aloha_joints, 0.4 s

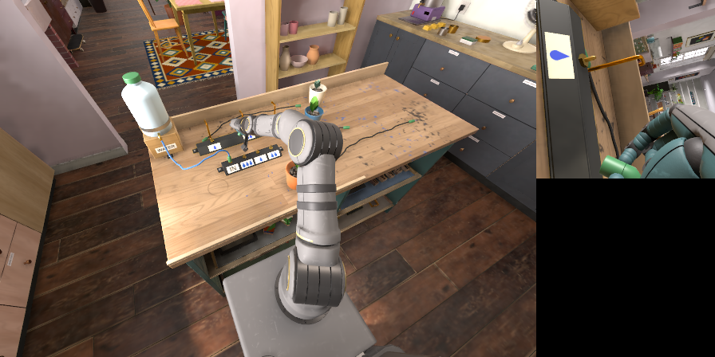R joints 30 46 29 84 2 -1 -59, 687 -62 63, 43 -29 -86, 82 51 24, 4, tips 15 25 91, 15 46 92, 6 38 52. Torso joints 526. Base. Head -25 52. Camera 8 127 632, 56 -26 -79, -42 -91 0
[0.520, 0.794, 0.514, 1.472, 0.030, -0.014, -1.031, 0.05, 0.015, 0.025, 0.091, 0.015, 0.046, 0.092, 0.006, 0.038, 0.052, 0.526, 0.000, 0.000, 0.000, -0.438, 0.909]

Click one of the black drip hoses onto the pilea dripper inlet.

[0.239, 0.842, 0.162, 1.315, -0.020, -0.050, -1.100, 0.00, 0.016, 0.041, 0.084, 0.019, 0.032, 0.083, 0.006, 0.038, 0.052, 0.526, 0.000, 0.000, 0.000, -0.437, 0.909]
